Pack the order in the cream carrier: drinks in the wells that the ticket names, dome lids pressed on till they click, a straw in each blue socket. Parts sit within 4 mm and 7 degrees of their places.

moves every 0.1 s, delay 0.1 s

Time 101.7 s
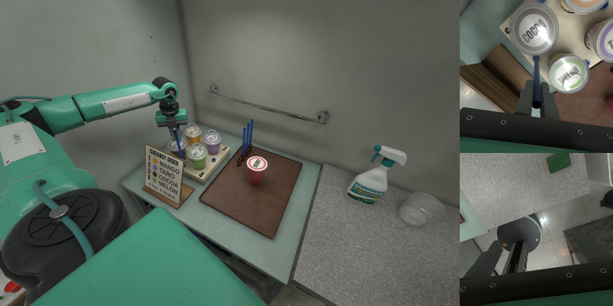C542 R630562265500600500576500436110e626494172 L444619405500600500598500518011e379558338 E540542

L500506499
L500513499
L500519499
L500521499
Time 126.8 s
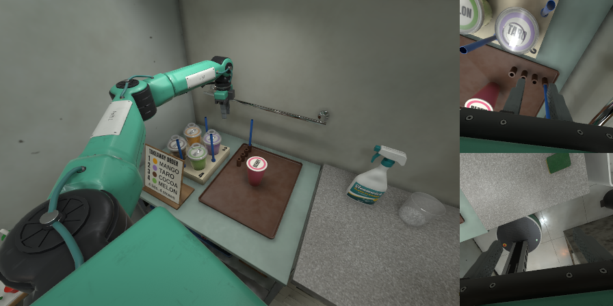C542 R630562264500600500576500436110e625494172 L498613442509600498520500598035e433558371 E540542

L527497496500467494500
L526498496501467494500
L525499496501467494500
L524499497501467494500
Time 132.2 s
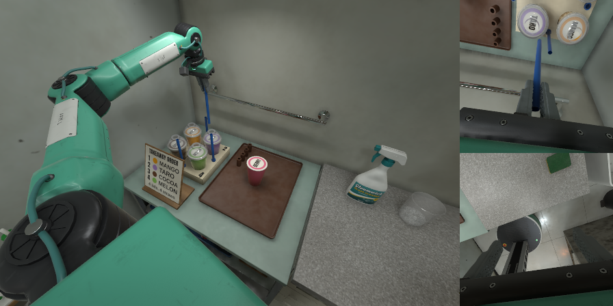C542 R630561265500600500576500436110e626494172 L468581443515595527413500549011e402552358 E540542

L447500494
L448506495
L449510497
L455514499
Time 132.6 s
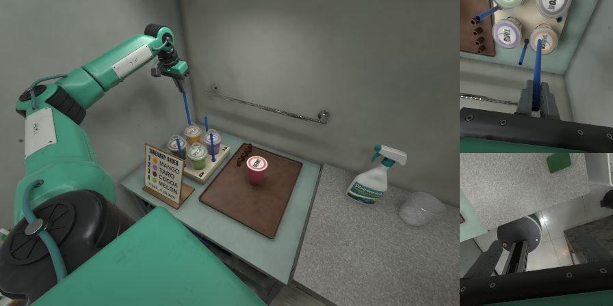C542 R630561265500600500576500436110e626494172 L445584441515595527413500549011e390555349 E540542

L464518501
L479522501
L491524500
L498520499
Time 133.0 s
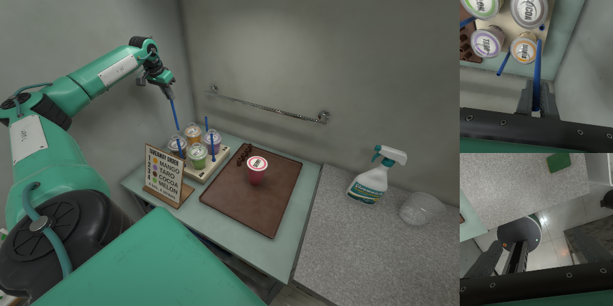C542 R630561265500600500576500436110e626494172 L434594442515595527413500549011e386556345 E540542

L500515498
L500507498
hold
hold
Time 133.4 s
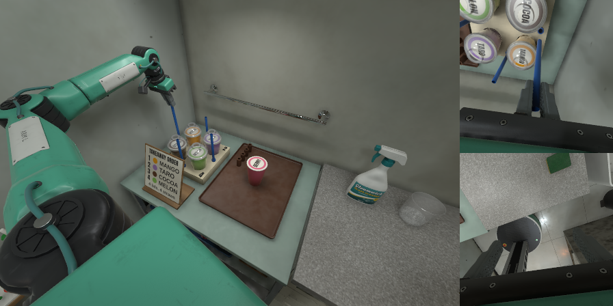C542 R630561265500600500576500436110e626494172 L434598442515595527413500549011e385557344 E540542

hold
L501507498
L501517498
L500527498
L499533498
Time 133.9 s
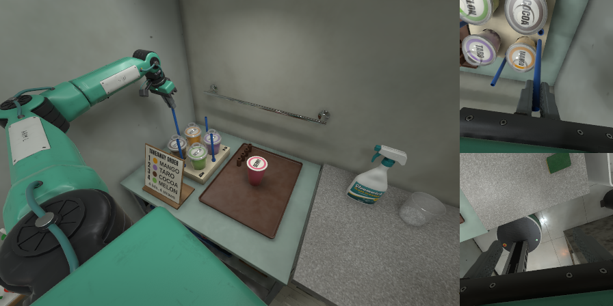C542 R630561265500600500576500436110e626494172 L434603442515595527413500549011e384557344 E540542

L499530498
L500522498
L501514498
L501509498
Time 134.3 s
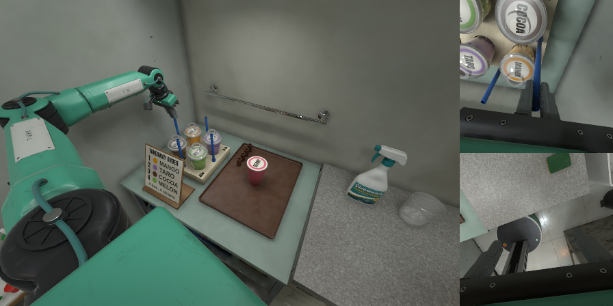C542 R630561265500600500576500436110e626494172 L434616441515595526413500549011e384558344 E540542

hold
hold
L500498499
hold
L500500499
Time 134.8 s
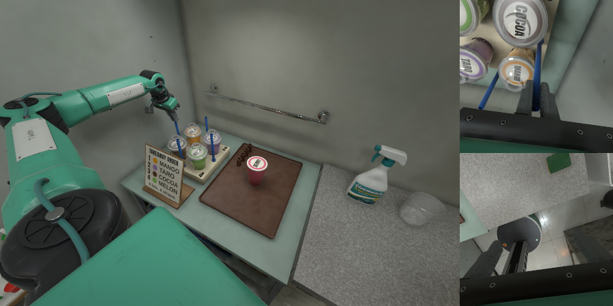C542 R630561265500600500576500436110e626494172 L434618442515595527413500549011e384558344 E540542

L500505498
L500512498
L500519499
L500522499
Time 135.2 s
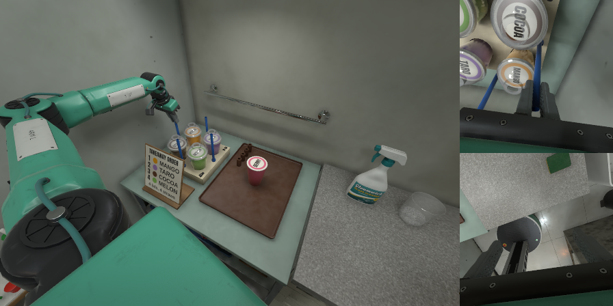C542 R630561265500600500576500436110e626494172 L434622442515595527413500549011e385559344 E540542

L500517498
L500510498501499500515
L500503498
L500500498500500500500
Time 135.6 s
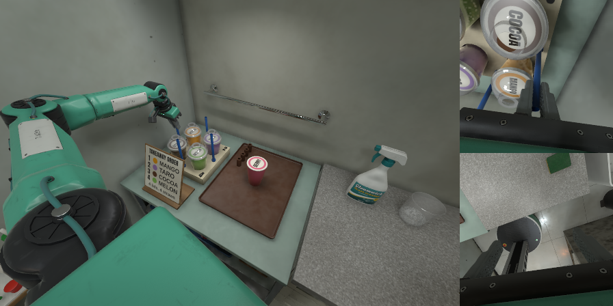C542 R630561265500600500576500436110e626494172 L434629441515595527413500549021e385559344 E540542

hold
hold
hold
hold
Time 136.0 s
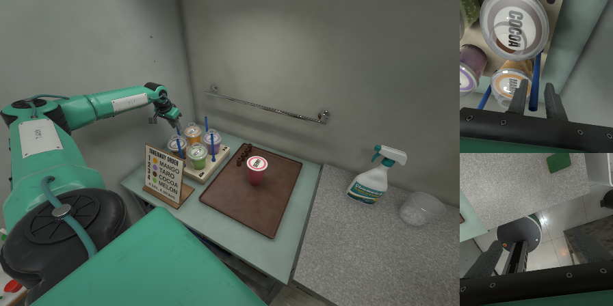C542 R630561265500600500576500436110e626494172 L434629441515595527413500549026e385559345 E540542

hold
hold
hold
hold
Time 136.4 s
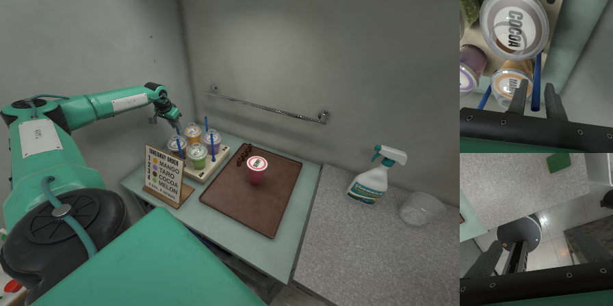C542 R630561265500600500576500436110e626494172 L434629441515595527413500549026e385559345 E540542

hold
hold
L499491496
L497481494
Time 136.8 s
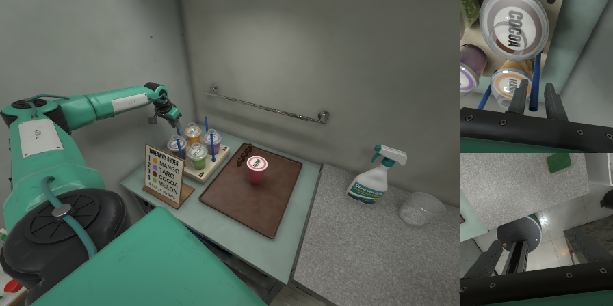C542 R630561265500600500576500436110e626494172 L434629441515595527413500549026e385559344 E540542

L495470491
L494462487500500500540
L490458479500500500540
L486459473500500500540
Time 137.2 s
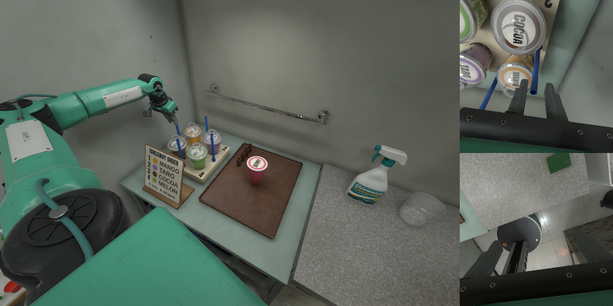C542 R630561265500600500576500436110e626494172 L431616437515595527413500549043e379558338 E540542

Re501500502 L484466471500500500540e482502477
L485473473500501500538
L490481480
L494488487
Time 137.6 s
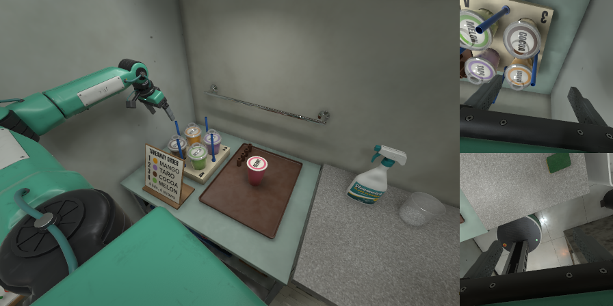C542 R630561265500600500576500436110e626494172 L425602426515595528413500549110e372558329 E540542

L498494494
L500497498
hold
hold
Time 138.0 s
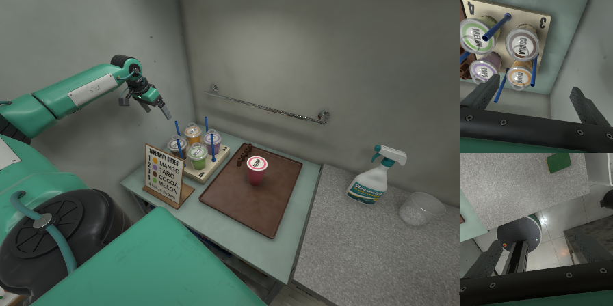C542 R630562265500600500576500436110e626494172 L424600424515595527413500549110e372558328 E540542

hold
hold
hold
hold
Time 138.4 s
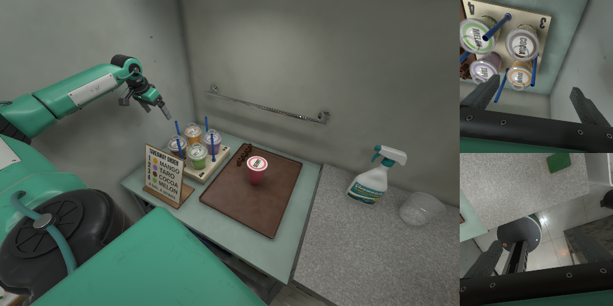C542 R630561265500600500576500436110e626494172 L424600424515595527413500549110e372558328 E540542

hold
hold
hold
hold
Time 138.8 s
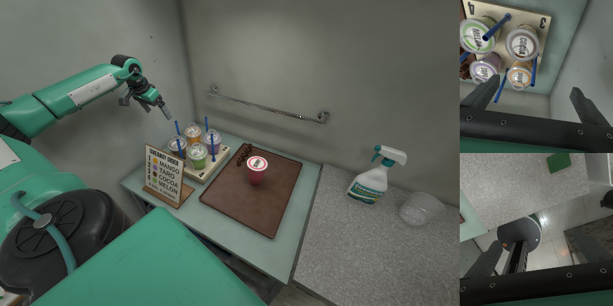C542 R630562265500600500576500436110e626494172 L424600424515595527413500549110e372558328 E540542

done
